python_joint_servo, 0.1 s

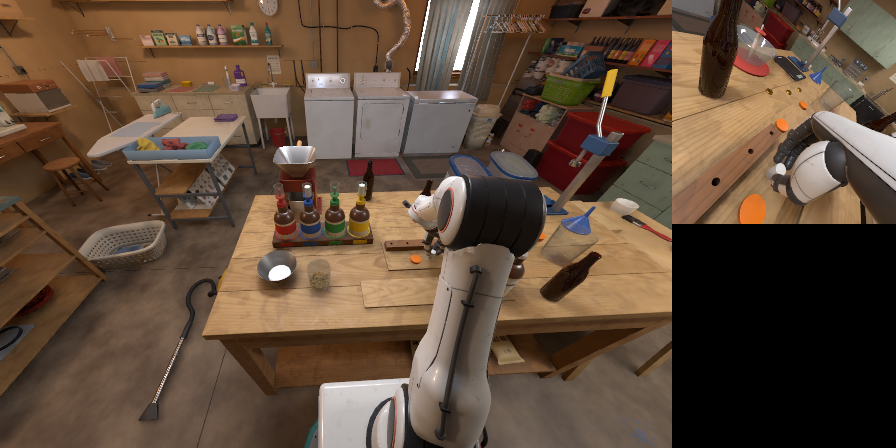R joints 17 26 105 -65 45 85, 620 -279 57, 0 0 -100, 27 -96 0, 16, tips 22 48 177, 34 85 178, 9 86 178, -14 57 92, -30 56 84. Torso joints 573. Base. Camera 26 151 748, 75 -4 -66, -5 -100 0
arm.servo_j([0.303, 0.462, 1.837, -1.132, 0.786, 1.485])
arm.gripper.move(0.016)
arm.move_thumb(0.022, 0.048, 0.177)
arm.move_index(0.034, 0.085, 0.178)
arm.move_middle(0.009, 0.086, 0.178)
arm.move_ring(-0.014, 0.057, 0.092)
arm.move_little(-0.030, 0.056, 0.084)
torso.move(0.573)
base.move(0.000, 0.000, 0.000)

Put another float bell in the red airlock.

arm.servo_j([0.305, 0.436, 1.838, -1.110, 0.790, 1.438])
arm.gripper.move(0.001)
arm.move_thumb(0.022, 0.052, 0.176)
arm.move_index(0.034, 0.083, 0.178)
arm.move_middle(0.009, 0.083, 0.178)
arm.move_ring(-0.014, 0.057, 0.088)
arm.move_little(-0.029, 0.057, 0.080)
